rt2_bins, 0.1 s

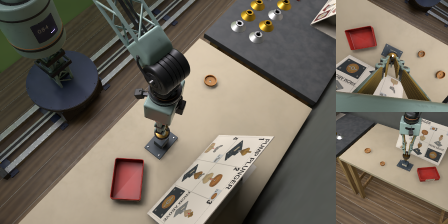R 955 -101 1020, 0 0 -100, -31 95 0, 18. Camera 1167 -403 1896, -24 37 -90, 78 62 5

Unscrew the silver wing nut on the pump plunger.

0 128 128 128 128 128 159 255
